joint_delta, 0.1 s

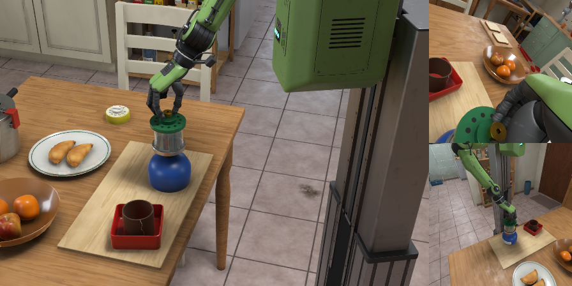R joints -57 84 104 -5 72, 308 -430 247, -3 -1 -100, 96 26 -3, 23, tips 15 27 124, 24 66 126, 6 65 125, -10 40 67. Torso joints 939. Base. Camera 395 953 1086, -13 -82 -56, -99 15 1

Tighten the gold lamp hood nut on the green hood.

R500498511473524495t500506499i500497499m500498499r500500498 B500500500
